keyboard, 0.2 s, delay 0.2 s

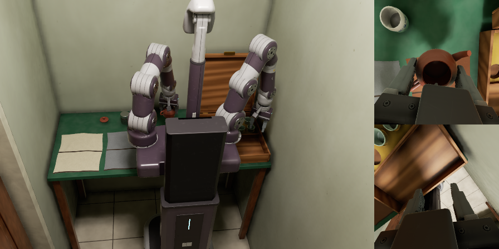R 418 1139 1299, -1 100 -1, 92 1 -39, 51. L -28 1201 1477, 3 97 26, 99 0 -13, 72. Base. Camera 1350, 4 66 75, 100 -6 0

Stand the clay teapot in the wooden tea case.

L> d40 f1 w6 e5 x5
